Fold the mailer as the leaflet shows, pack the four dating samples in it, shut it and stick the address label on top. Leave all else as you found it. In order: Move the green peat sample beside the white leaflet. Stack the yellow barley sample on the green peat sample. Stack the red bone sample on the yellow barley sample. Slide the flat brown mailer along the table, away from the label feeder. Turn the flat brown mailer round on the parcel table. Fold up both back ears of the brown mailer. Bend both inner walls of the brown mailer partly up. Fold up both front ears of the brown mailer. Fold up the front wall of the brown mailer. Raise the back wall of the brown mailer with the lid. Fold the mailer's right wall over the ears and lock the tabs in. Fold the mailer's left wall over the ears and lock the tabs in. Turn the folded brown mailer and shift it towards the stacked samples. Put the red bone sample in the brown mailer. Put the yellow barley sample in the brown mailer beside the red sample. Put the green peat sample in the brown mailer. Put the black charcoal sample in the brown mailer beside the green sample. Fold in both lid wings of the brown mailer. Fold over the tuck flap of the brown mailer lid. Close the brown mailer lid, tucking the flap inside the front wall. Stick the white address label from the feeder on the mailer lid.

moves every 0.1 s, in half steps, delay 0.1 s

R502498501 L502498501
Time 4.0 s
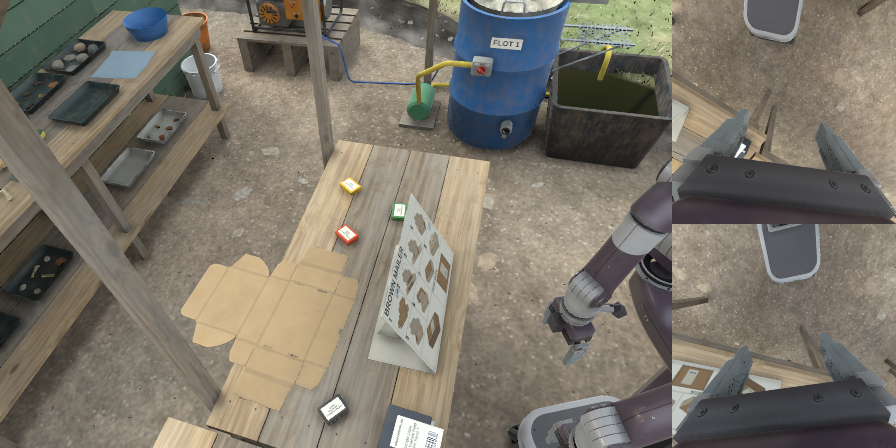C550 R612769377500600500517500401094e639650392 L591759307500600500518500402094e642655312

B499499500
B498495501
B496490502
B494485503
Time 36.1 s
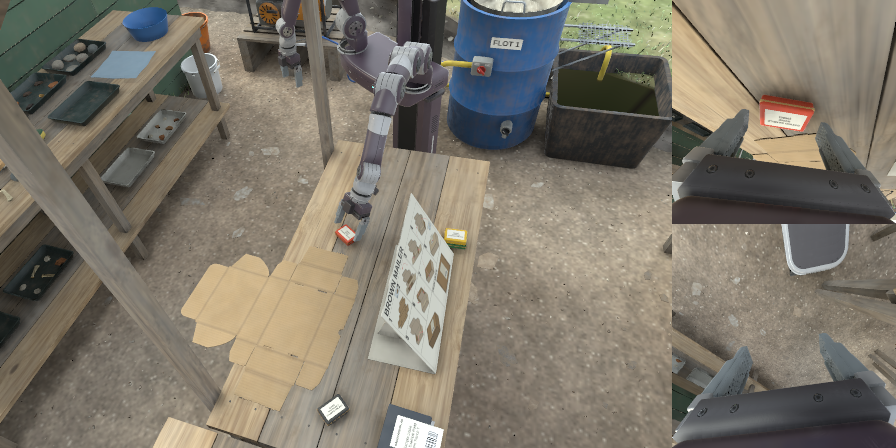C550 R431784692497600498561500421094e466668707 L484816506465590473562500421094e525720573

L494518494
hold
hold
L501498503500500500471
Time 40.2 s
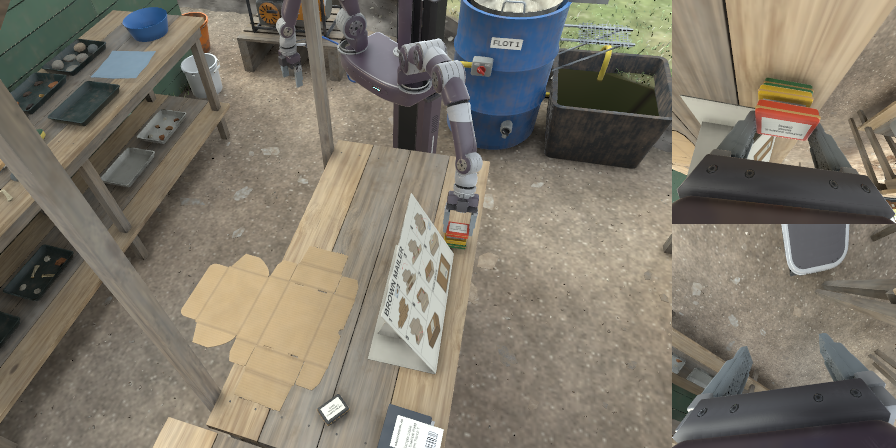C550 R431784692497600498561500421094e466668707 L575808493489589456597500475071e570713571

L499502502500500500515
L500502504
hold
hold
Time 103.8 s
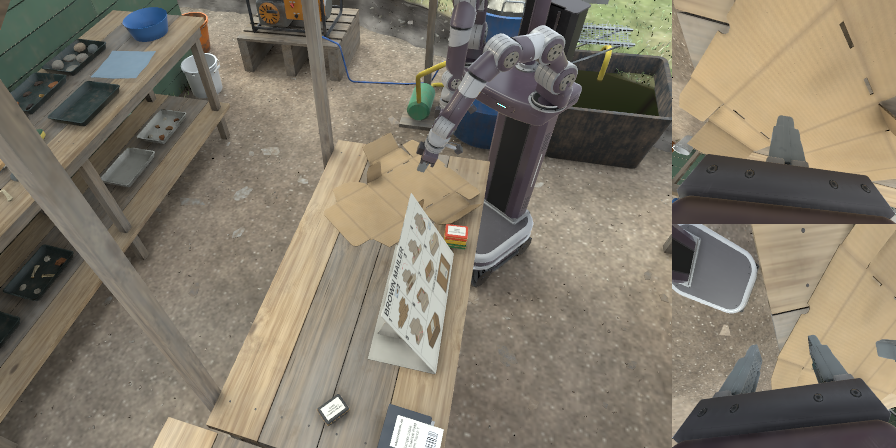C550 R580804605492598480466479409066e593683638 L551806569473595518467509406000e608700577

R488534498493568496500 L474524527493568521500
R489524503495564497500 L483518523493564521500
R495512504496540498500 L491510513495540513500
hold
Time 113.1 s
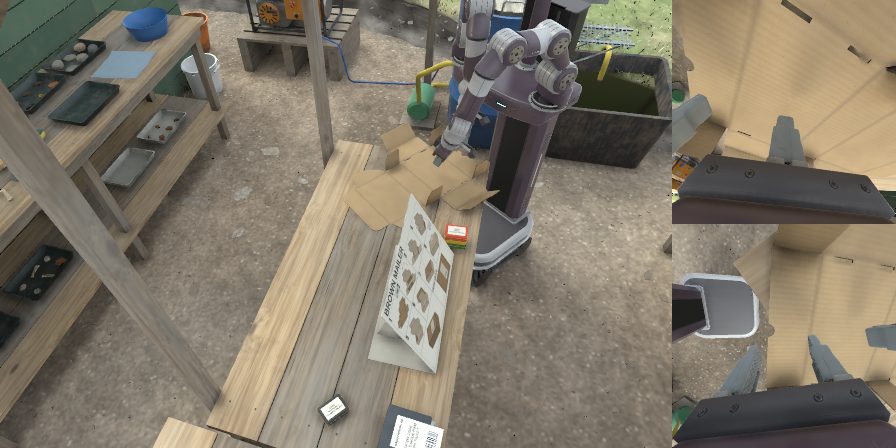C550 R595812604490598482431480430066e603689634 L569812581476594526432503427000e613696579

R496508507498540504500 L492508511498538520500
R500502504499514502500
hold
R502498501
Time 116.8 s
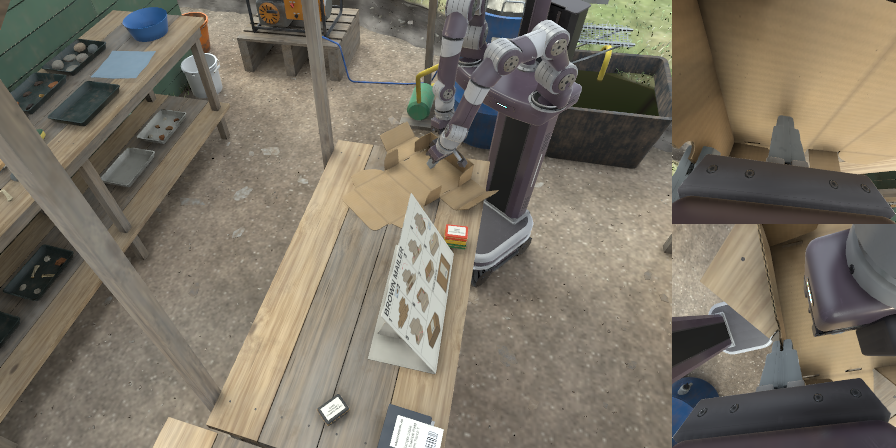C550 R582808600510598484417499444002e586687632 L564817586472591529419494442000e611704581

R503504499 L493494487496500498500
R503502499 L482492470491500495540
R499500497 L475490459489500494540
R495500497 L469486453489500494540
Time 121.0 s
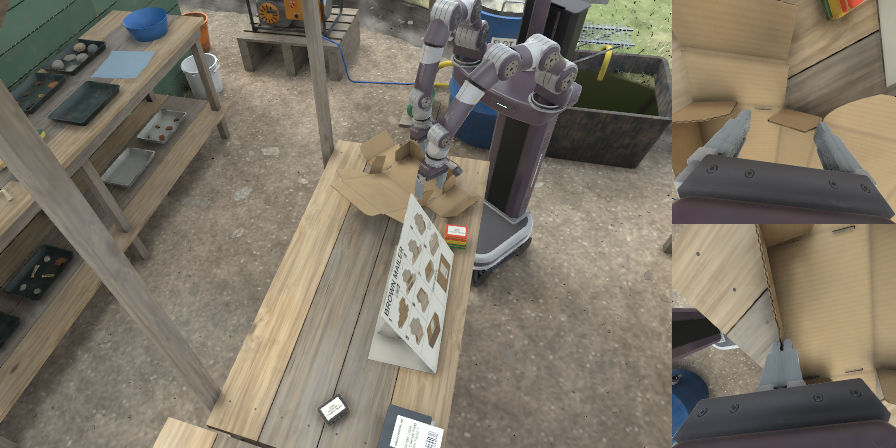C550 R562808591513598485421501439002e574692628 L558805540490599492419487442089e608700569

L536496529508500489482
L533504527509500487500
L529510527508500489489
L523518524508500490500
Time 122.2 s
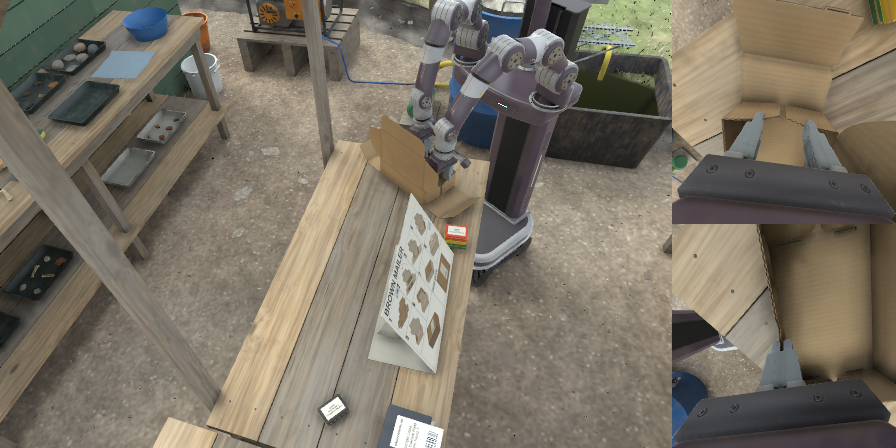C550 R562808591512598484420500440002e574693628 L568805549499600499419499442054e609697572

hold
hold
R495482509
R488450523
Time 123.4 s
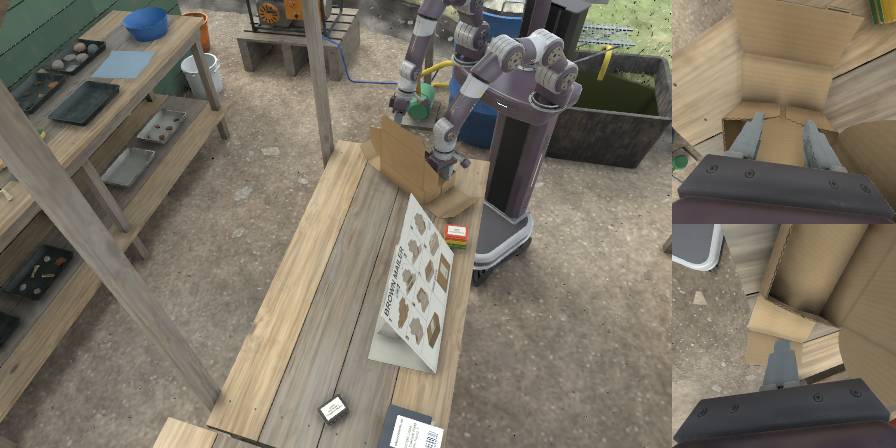C550 R532793613474594478477472407000e573679647 L568805549499600499419499442055e609697572

R402534558510442535500e432534529 Le496512498
R407538554510442535500
R420546543507440533500
R443556526503436531500
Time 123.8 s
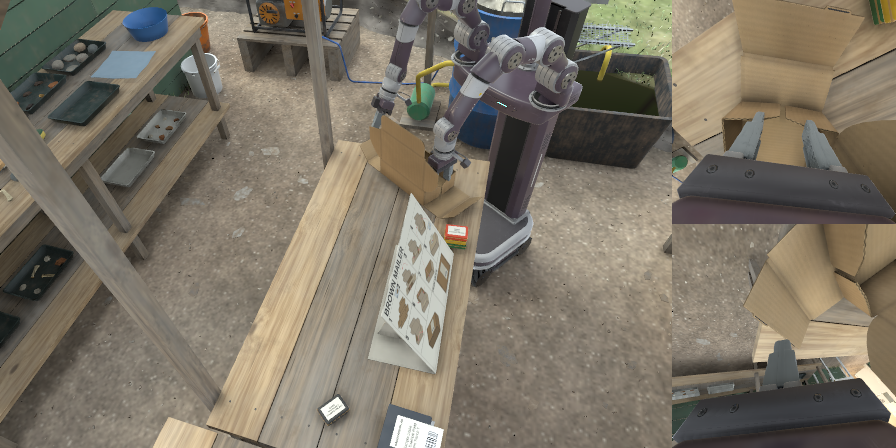C550 R512801624462587470526479406000e560686653 L568805549499600499419499442054e609697572

R466556509497444521500
R485548499493460505500
R496534495493478496500
R501516498495492497500
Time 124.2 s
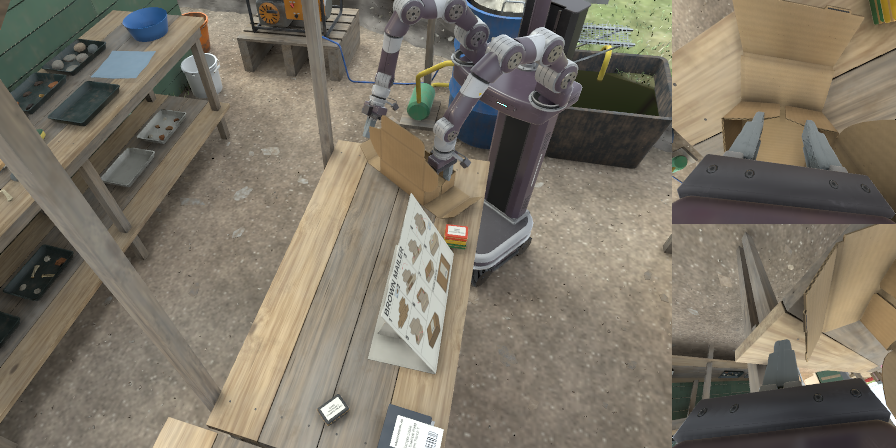C550 R506812626467582454559481422000e547699659 L568805549499600499419499442054e609697572

R503504499498498499500
hold
hold
R504514484
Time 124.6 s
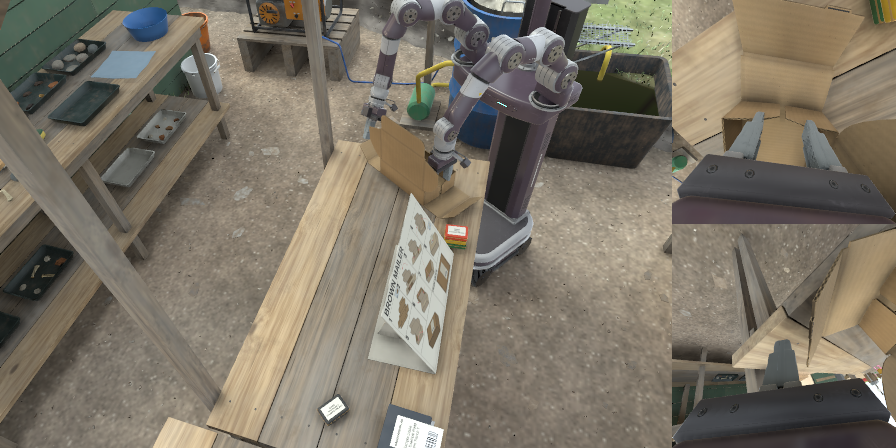C550 R506814626468582452561479423000e545701660 L568805549499600499419499442054e609697572

R511526467
R519510460
R528484461
R531470460
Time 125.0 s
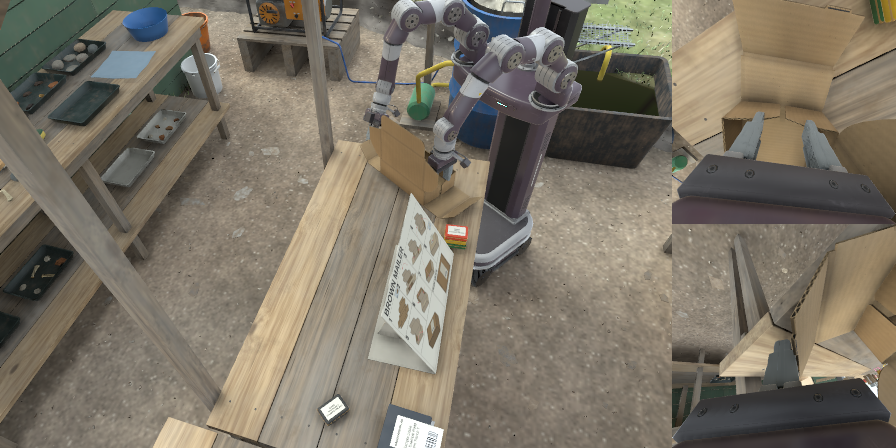C550 R509816620468582453560479423000e546704656 L568805549499600499419499442054e609697572

R532468458
R529464459498498499500
R526462464496498498500
R524460470496500498500
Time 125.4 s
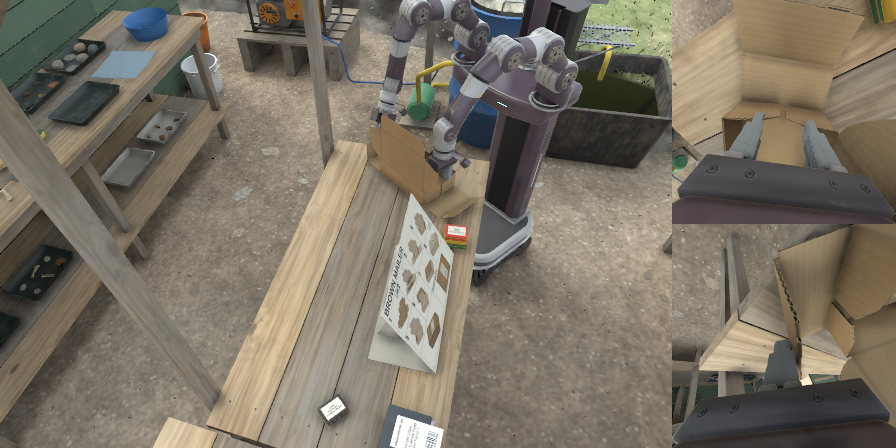C550 R515809611469582452561478424000e552697650 L568805549499600499419499442054e609697572

R522460473497500496520
R523468471496500495500
R525476466495500497538
R528486461
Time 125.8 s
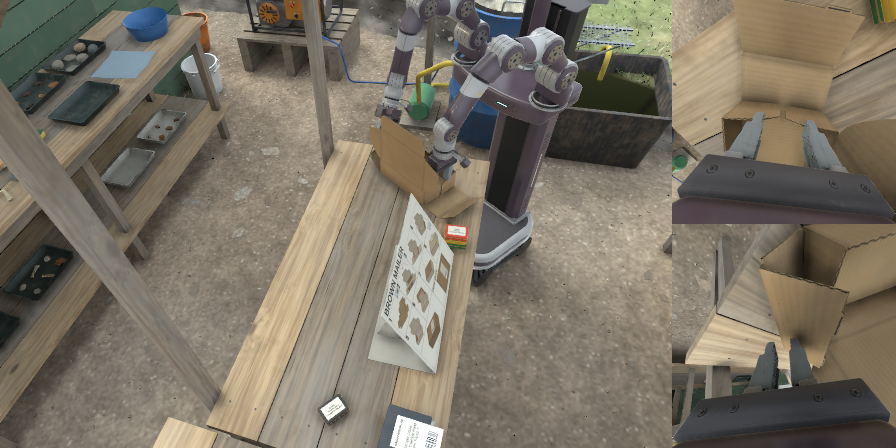C550 R520801606470581450560475424034e558691648 L568805549499600499419499442055e609697572

R533494456498498499510
R536504456
R535512457500500500495
R528522465502500501500
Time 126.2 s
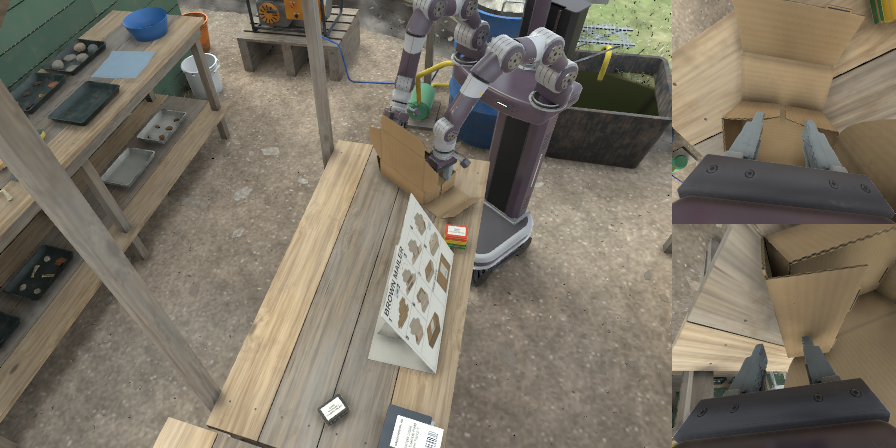C550 R527800597471581449560474424050e563690643 L568805549499600499419499442055e609697572

R521530475505498503504
R513534484509498505500
R508538490513500509494
R499536497517500514500
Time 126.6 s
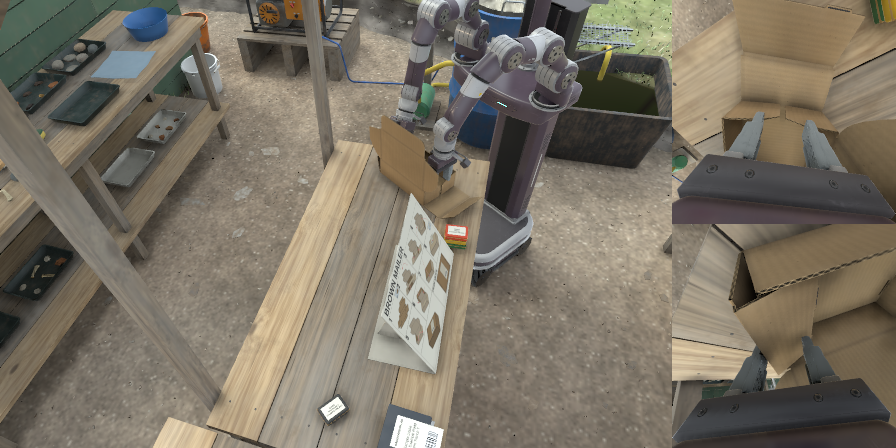C550 R531805592468582452561479424049e565694637 L568805549499600499419499442055e609697572

R497548505524500515484
R496504495500500500500 L496504495500500500500
R493504496499500497500
R488496493503502504515
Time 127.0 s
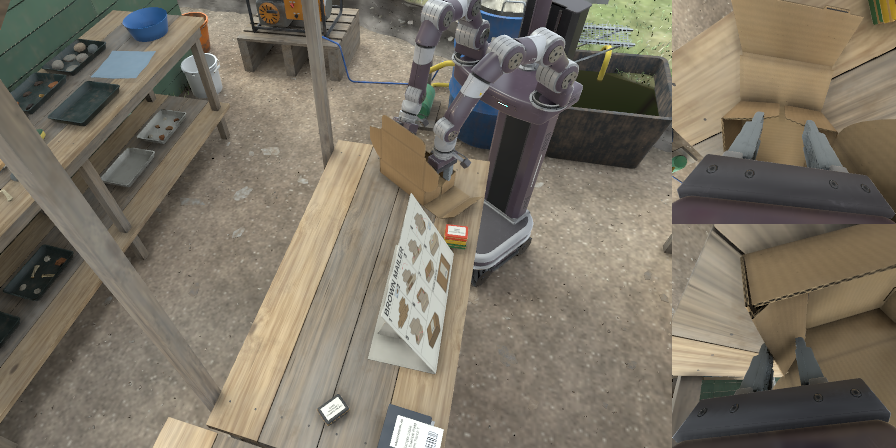C550 R531806591465581453562482424033e568695635 L567805549499600499419498442056e609697572

hold
R501496503
hold
hold
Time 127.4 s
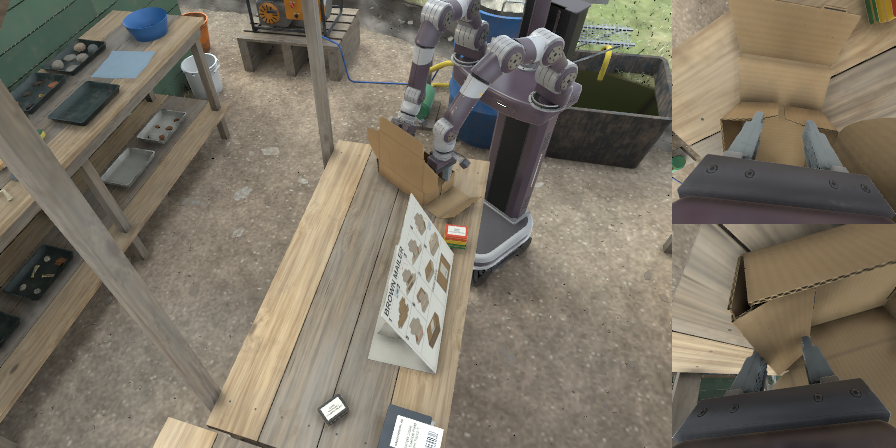C550 R530806590464582455562485423048e568695635 L567805548498600499419498442056e610697572

R501494498503500499500 L503512504501500498497
R501488494505500498492 L503516504
R501488494508500502500 L503516504
R502494496508500507492
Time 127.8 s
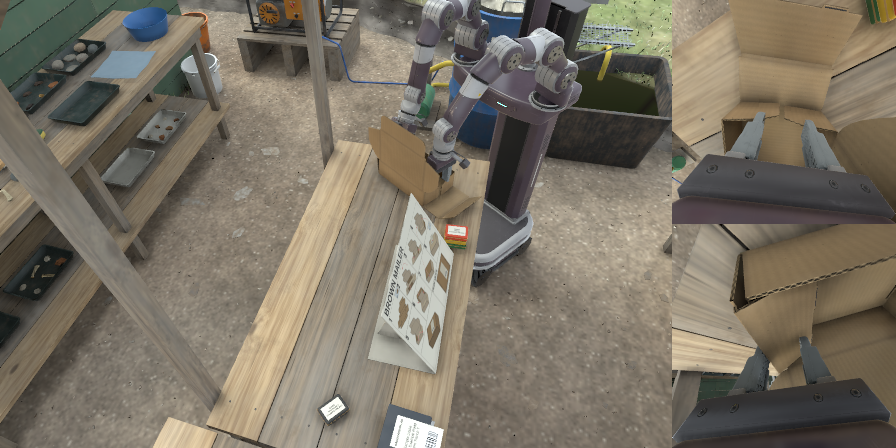C550 R531805590464583457562487423040e569694635 L567805549499600498419498442052e609697572

R501504498506500506500
R500512500
R500518500504500502500
R500520500504500502500
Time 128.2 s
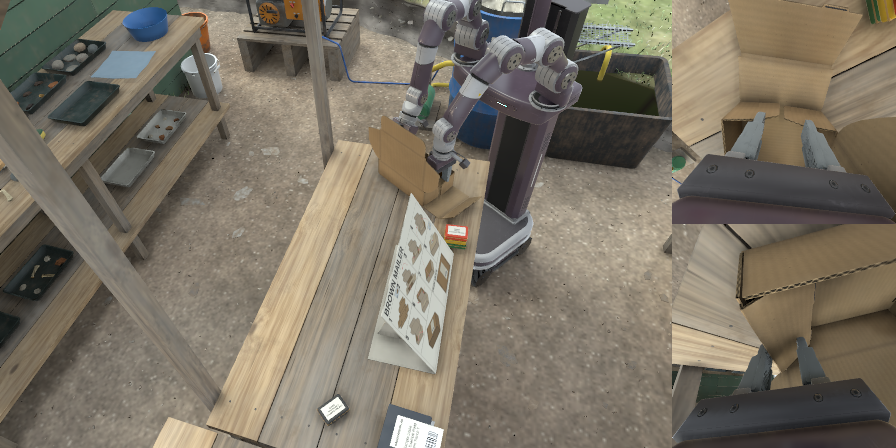C550 R531806590462583460562492422036e570694633 L567805549499600498419498442052e609697572

R500520500
R502520501
R502520501
R502516501
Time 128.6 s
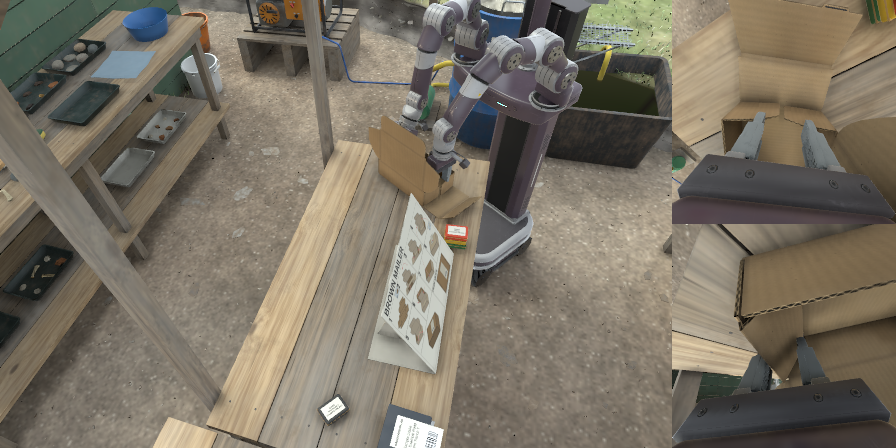C550 R531810590461584461562493422036e569697632 L567805549499600498419498442052e609697572

R500510500
R500504500
hold
hold
R497504505501500503500
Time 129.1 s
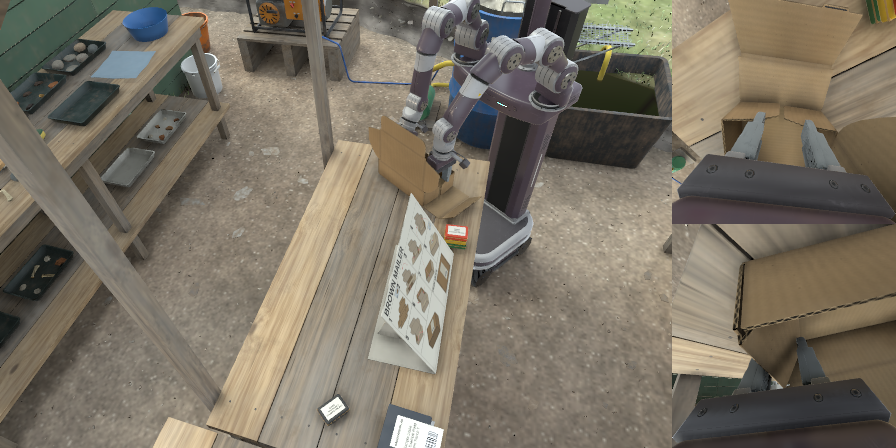C550 R531812590461584461562493422036e569699631 L567805549499600498419498442052e609697572

R492506511503500504490
R488510514506500506492
R488514514511500508490
R492518511511500508485
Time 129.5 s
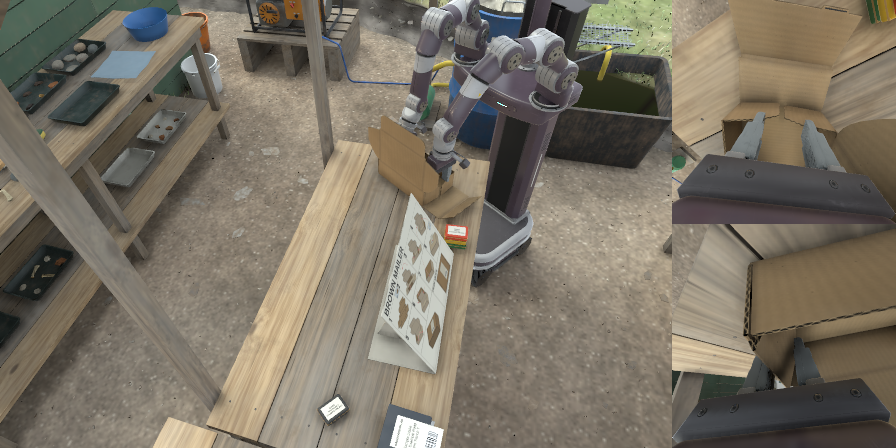C550 R529813591459583463563497422026e568700631 L567805549499600499419498442052e609697572

R495520509510500508490
R498522504509500505492
R501524503507500504500
R501526503
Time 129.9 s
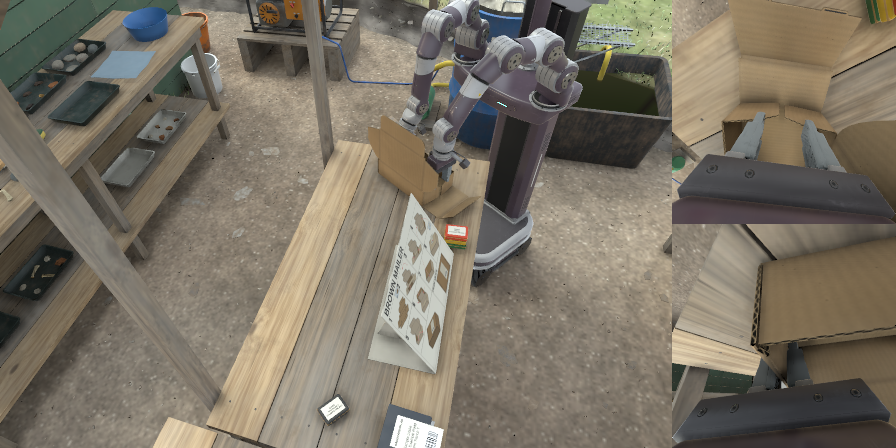C550 R528814593455583467563503422013e568702629 L567805549499600498419498442052e609697572

R501530503506500501500
R498530504511502506500
R497528505515500510510
R499528506511500508503
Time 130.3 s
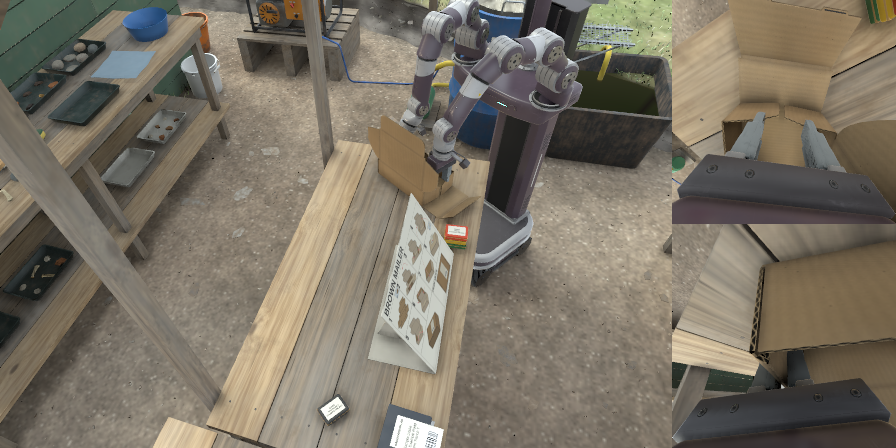C550 R528815593453583470562507422014e568703628 L567805549499600498419498442052e609698572

R496528503
hold
R496514500501500503497
R496512498501500503500
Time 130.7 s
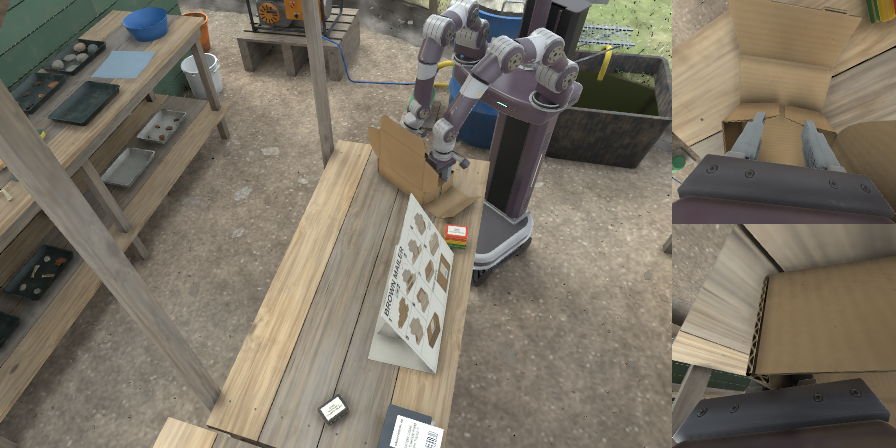C550 R528818594452584473562511423018e568704626 L567805549499600498419498442052e609698572

R496512498501500503496
R496512498501500503509
R496512498502500505490
hold
R494512499502500505510
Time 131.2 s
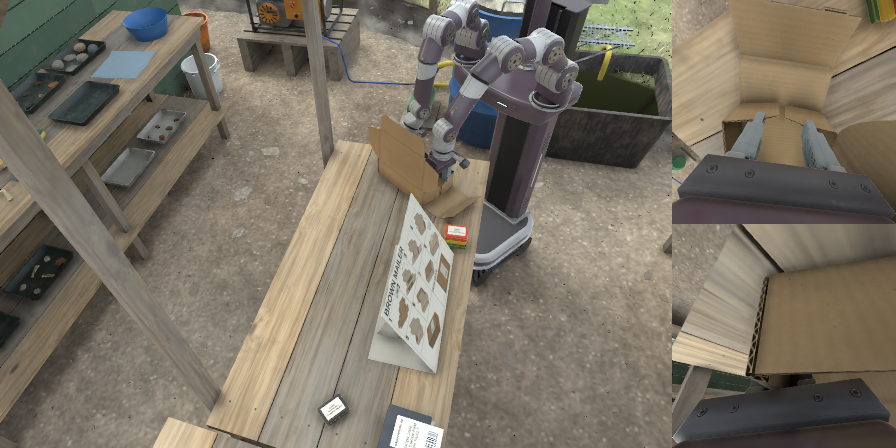C550 R528818594453584473562510422017e568704626 L567805549499600498419498442052e609698572

hold
R494512499505498507496
hold
hold
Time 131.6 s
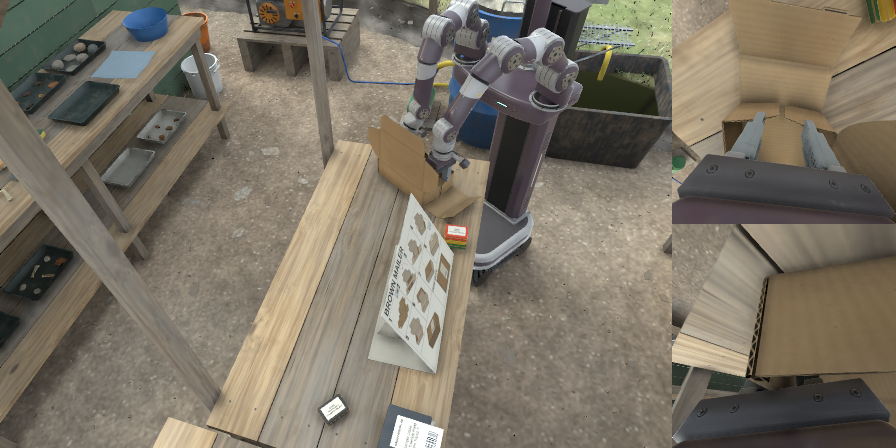C550 R528818594453584474562511422019e568704626 L567805549499600498419498442052e609698572

R494506499502500505500
R493506501502500508500
hold
R493510501
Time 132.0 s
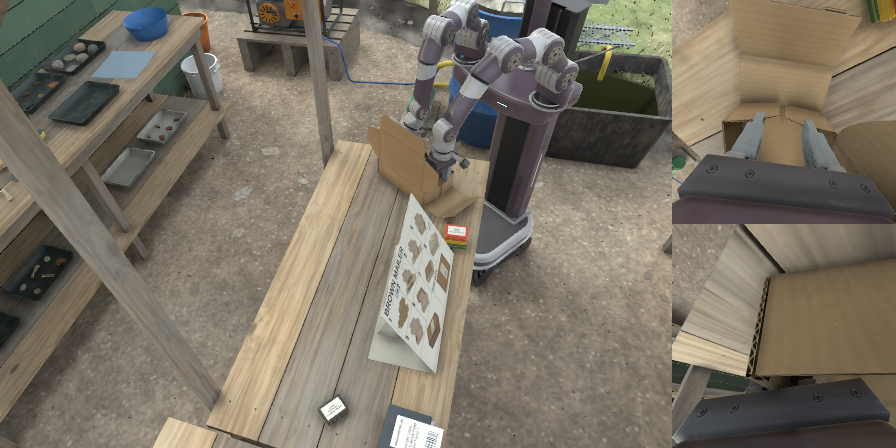C550 R528818594452584474563512423018e568704626 L567805549499600499419498442052e609697572

R493514501
R493516501
R493520501
R493524501
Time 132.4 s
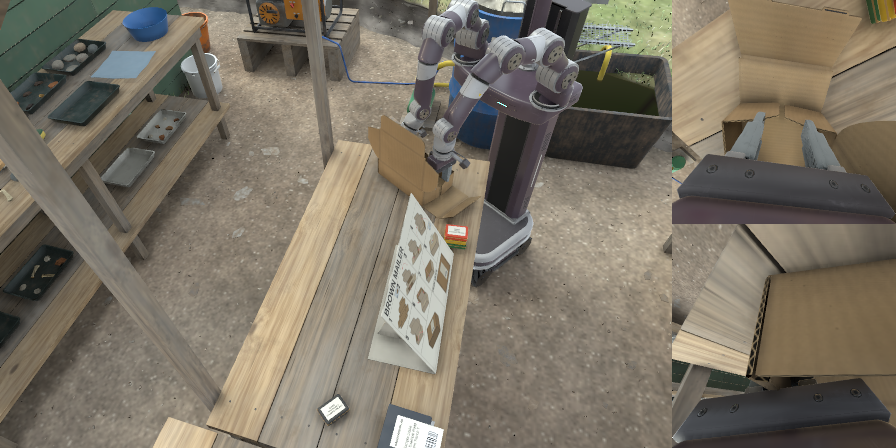C550 R528818594452584474563512423018e568704626 L567805549498600499419498442052e609698572

R493526501
R493528501
hold
R492526502502502505508
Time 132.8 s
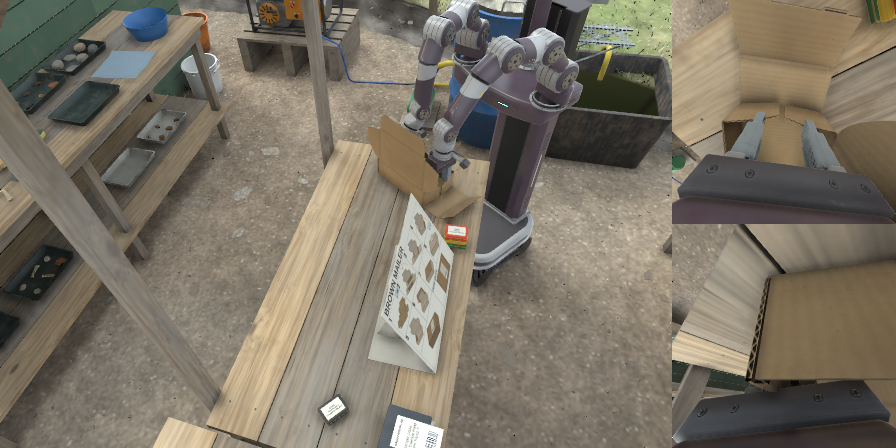C550 R528818594452584474563512423019e568705625 L567805549498600498419498442052e609698572

R493522501
R493518501
hold
hold
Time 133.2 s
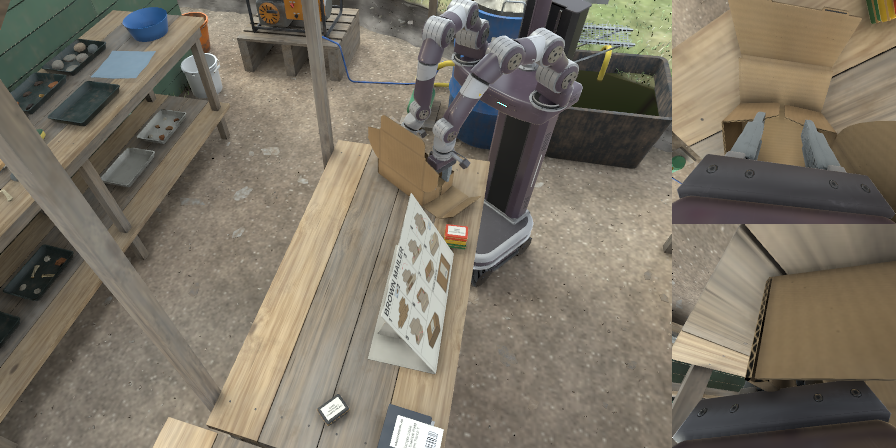C550 R528818594452584476563513423027e568705625 L567805549499600499419498442052e609698572

hold
hold
hold
L513482489
L522454473500496500500
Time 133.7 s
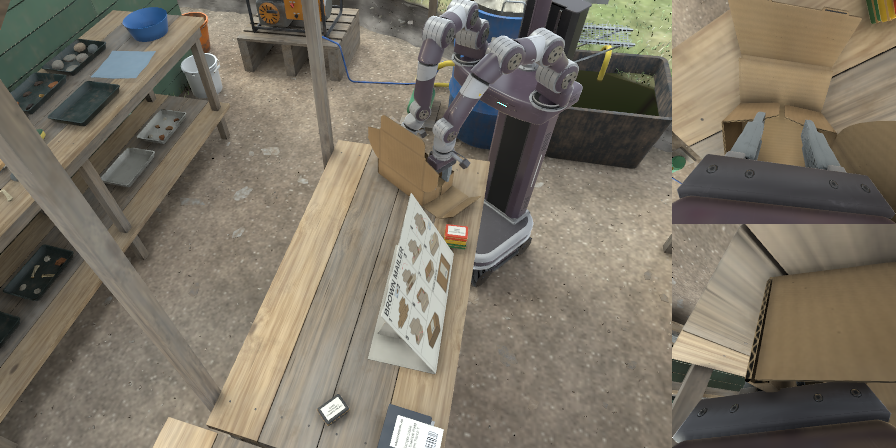C550 R528818594452584476562514423027e568705625 L567805548499600499419498442052e609698572

L523448458489478508500
L527464451479456514460
L533478445478444520460
L534488441482442524460
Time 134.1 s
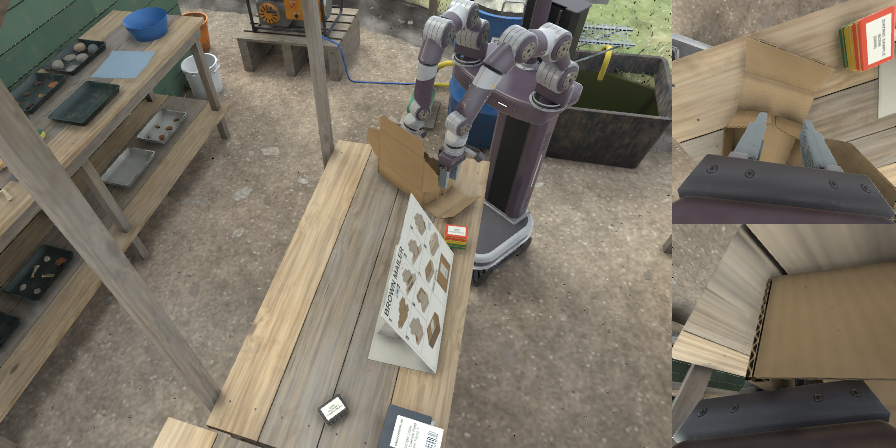C550 R528818594452584476562514423027e568705625 L574796539493599488434486426032e616689572

L535500440491438529483
L537512441498436533500
L537522445501438532500
L535530449502440533500
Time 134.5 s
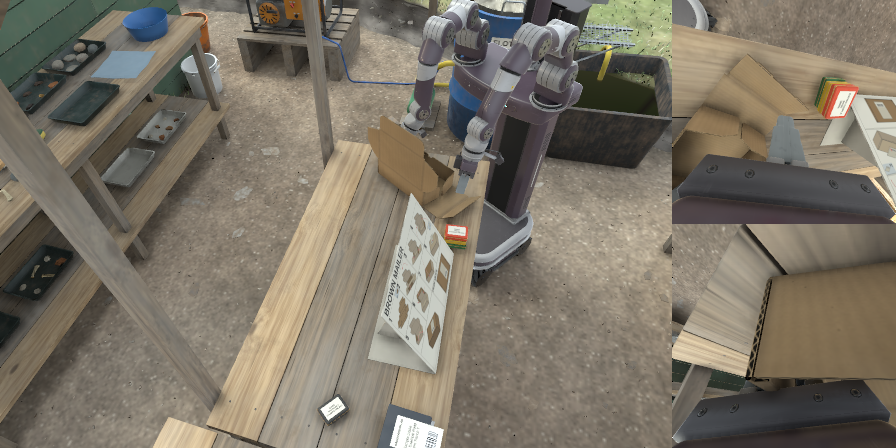C550 R528818594452584476562514423027e568705625 L582796526479595477479472406000e625687568

L529536455502442530500
Re500522496 L526540462500446530500e503524465
L522540473498450529500e499528472
L516538479498454529500e495532479
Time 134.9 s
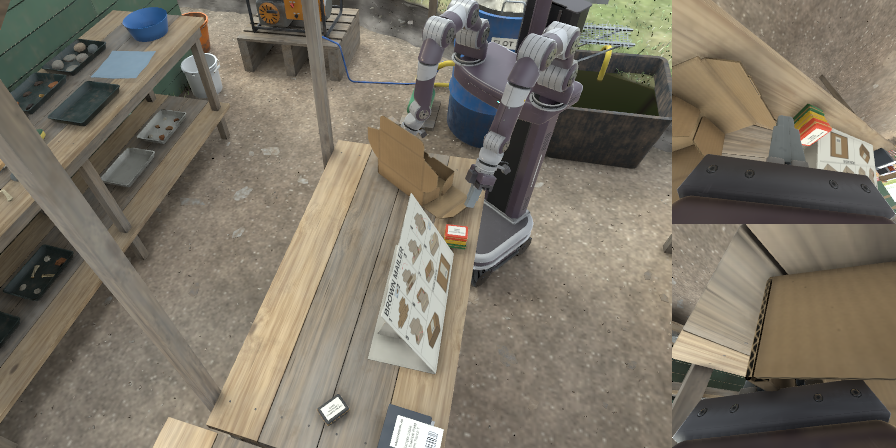C550 R528818594452584476562514423027e568705625 L588804517469589467526474407000e628691561

L508536489500458530500
L506532494507462533500
L500526496525474534500
L497522496544484533500
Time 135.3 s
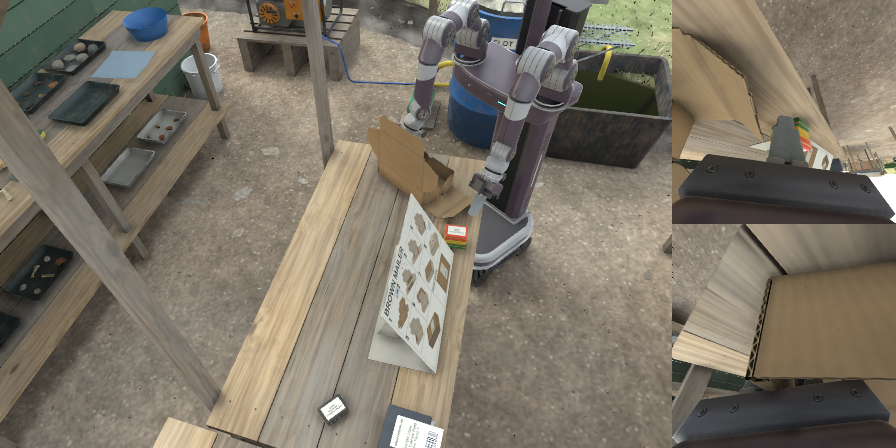C550 R528818594452584476563514423027e568705625 L591811515460582460557489419000e627698557

L499520497550490530500
L502514501533496518500
hold
hold
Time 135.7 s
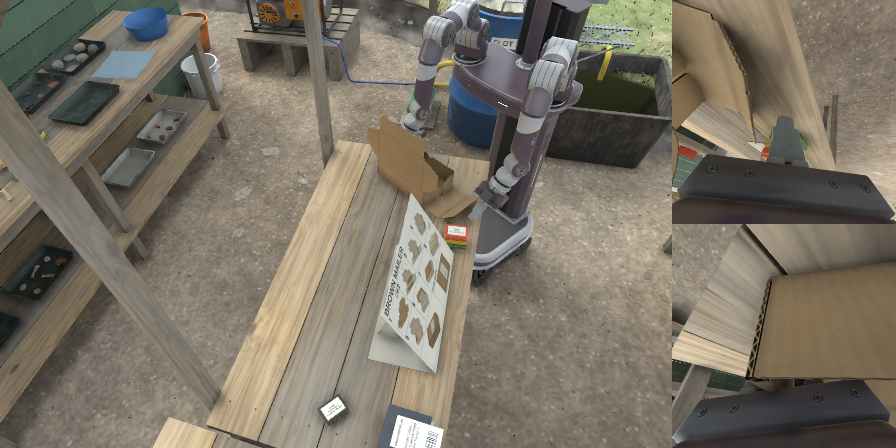C550 R528818594452584476563514423027e568705626 L591815514447582480561521424000e632702545

hold
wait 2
L496502498
hold
hold
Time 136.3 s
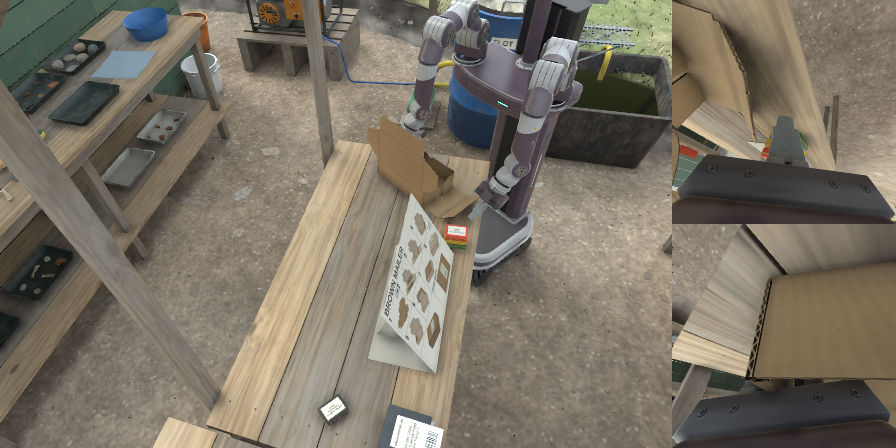C550 R528818594452584476563514423027e568705625 L591815514447582480561521424000e632702545

hold
L486512513
L475520525499498502500
L470504534
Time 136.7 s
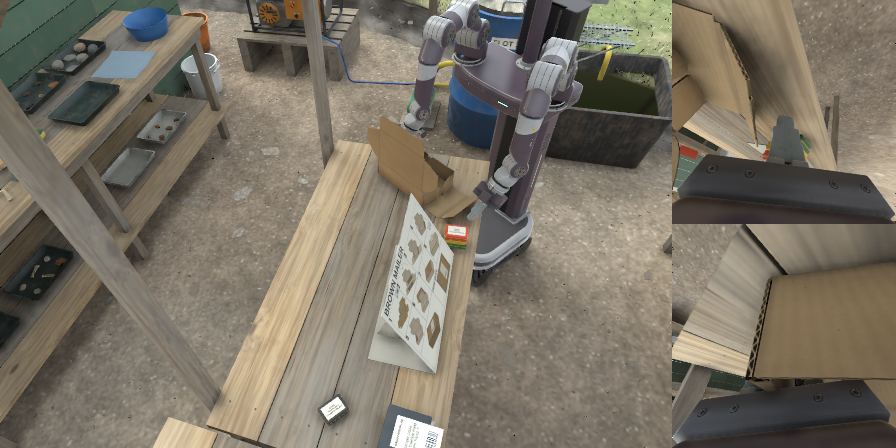C550 R528818594452584476563514423027e568705626 L589816516447582480561521424000e631703545

L469482536
L465472538
L464470540
L468466537502500501500
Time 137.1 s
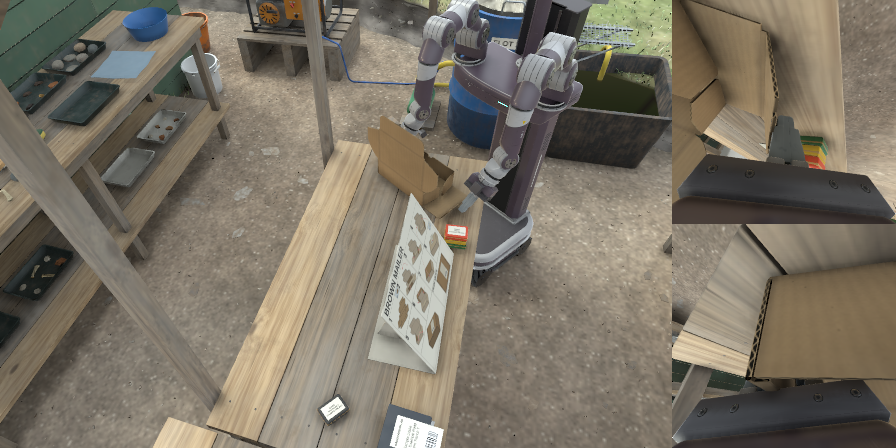C550 R528818594452584476563514423027e568705625 L583813524447582479562521424000e627700551

L470462534504500502500
L473462529505502503500
L476462523505502503520
L475468525503500504500
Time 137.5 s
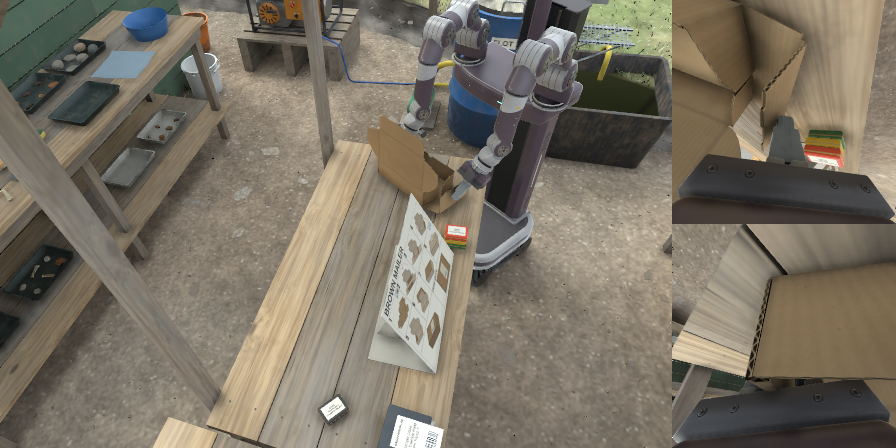C550 R528818594452584476563514423027e568705625 L577805531445582481561524425000e625693558

L469476531503500504531
L466488536
L463496539502500501510
L461504542
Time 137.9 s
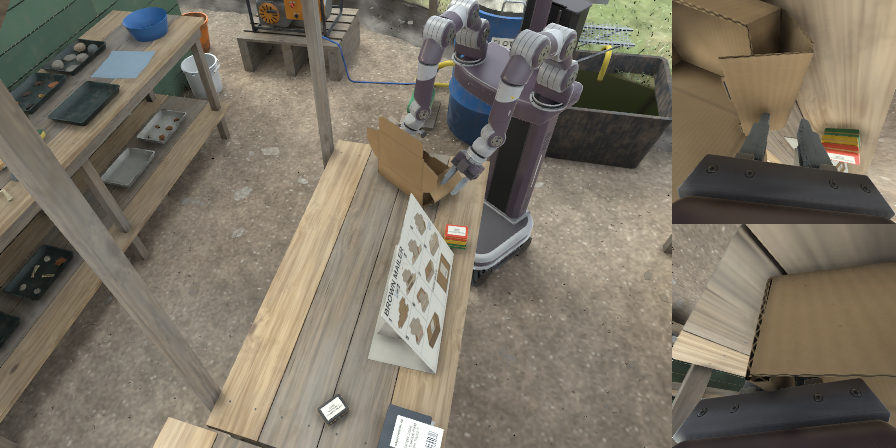C550 R528818594452584476562514423027e568705625 L572800538444581482561526425050e623689564

L463510543
L469516536
L476518528498502499493
L480516519496502495500
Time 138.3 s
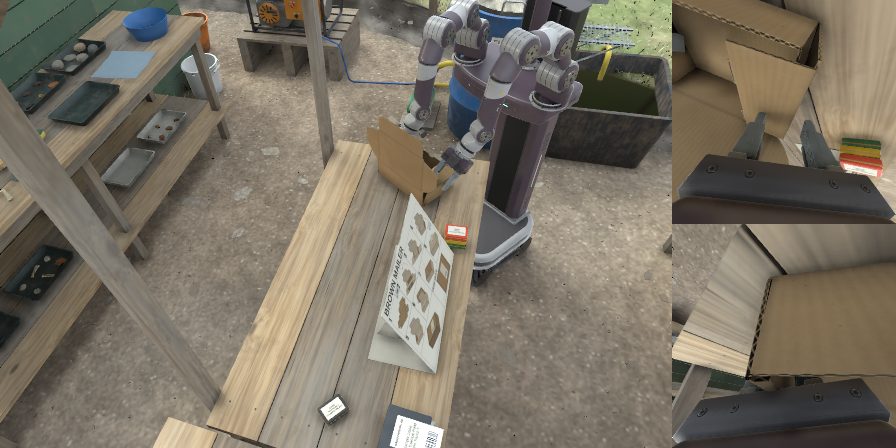C550 R528818594452584476562514423027e568705625 L565802546444581482561526425050e618691570

L486514513493500492494
L493514505490500490500
L497516501490500490500
L500522500489500492500
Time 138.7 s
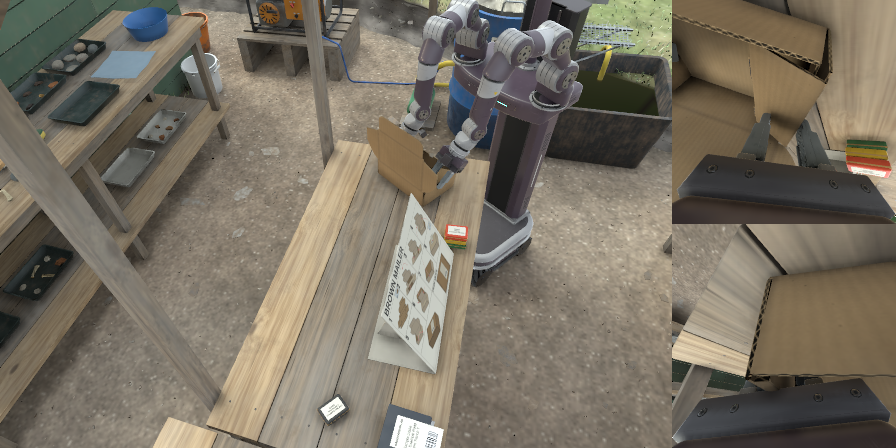C550 R528818594452584476562514423027e568705625 L563805548448582477562518424038e615693574

L498528499489500492500
L500530500491500491497
L501532498493500492497
L504524493494500494500
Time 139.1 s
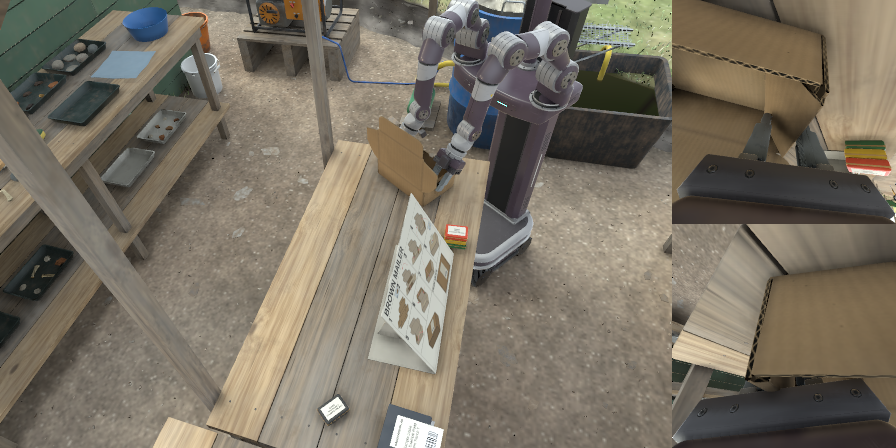C550 R528818594452584476562514423027e568705625 L563810549453583471563509423035e612697576

L508516489496500495493
L510514485494500494500
L512518482491500491485
L509520487490500490500
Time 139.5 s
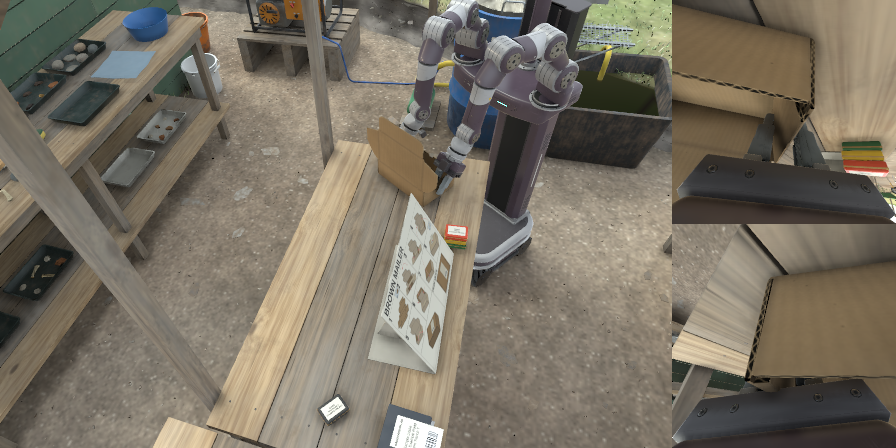C550 R528818594452584476562514423027e568705625 L564813547455584468562504422018e610699575

L507520488490498492493
L506522489492498493500
L506526489495500493500
L505528491
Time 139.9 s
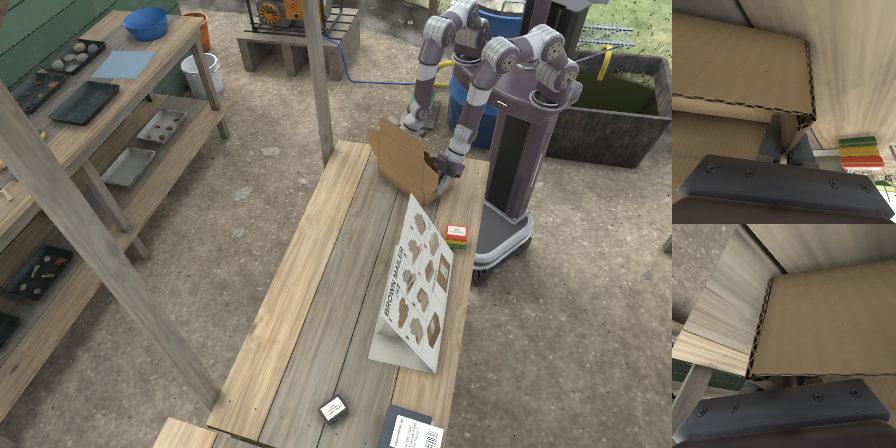C550 R528818594452584476562514423027e568705625 L564815546459583463563497423014e608701576

R496518500 L505526491497500496495
L506524489494500494500
L509524487490500490510
L509524487491500491503
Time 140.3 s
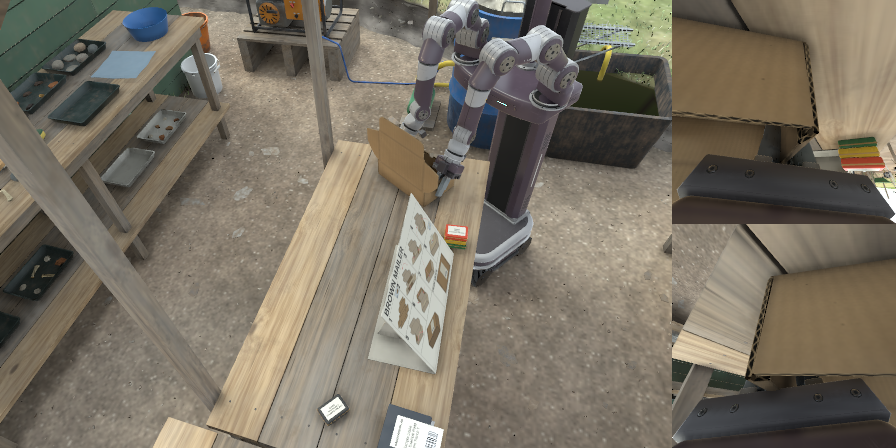C550 R528818594452584476562514423027e568705625 L565816546460583461563494423015e606702576

L504522489494500494500
hold
hold
hold
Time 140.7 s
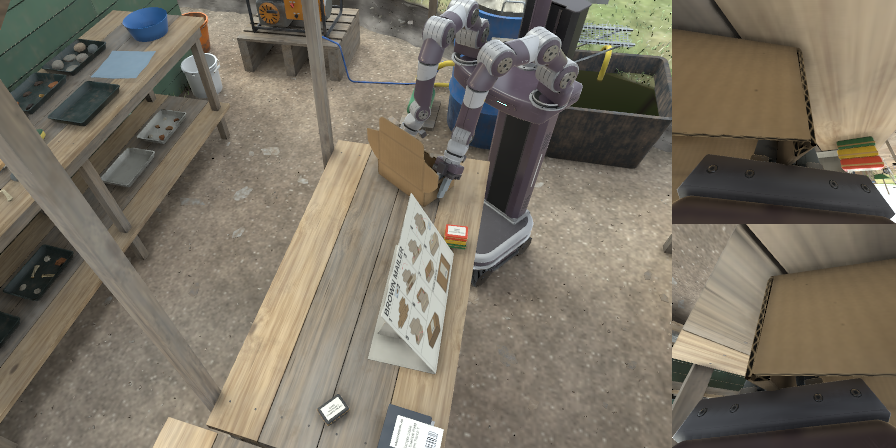C550 R528818594452584476562514423027e568705625 L565817546463584460562490422020e605703577

hold
L504510489495498497500
L505506487493498496500
hold
L505508487
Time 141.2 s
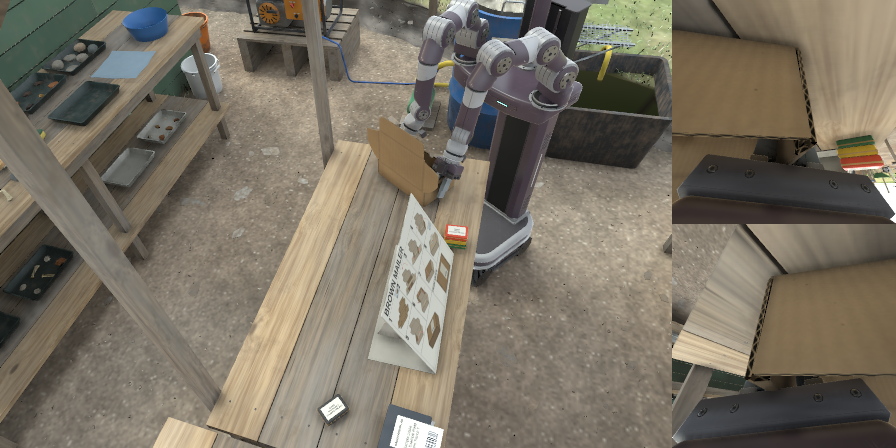C550 R528818594452584477562514423027e569705625 L565817546464584459562489422021e605703577

L505512487
L505516487
L505520487
L505524487
